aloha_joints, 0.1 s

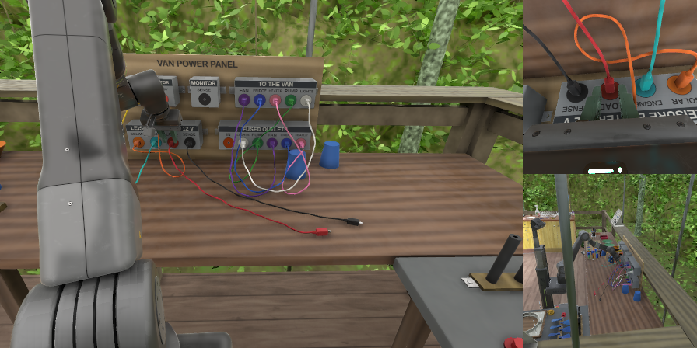R joints -15 44 73 -18 32 30, 750 89 122, 54 -2 -84, 4 100 0, 24. Torso joints 380. Base. Camera -136 -151 443, 89 -7 -46, -7 -100 2
[-0.270, 0.775, 1.274, -0.319, 0.559, 0.530, 0.22, 0.380, 0.000, 0.000, 0.000]

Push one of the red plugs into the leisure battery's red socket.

[-0.293, 0.677, 1.404, -0.355, 0.539, 0.584, 0.22, 0.380, 0.000, 0.000, 0.000]
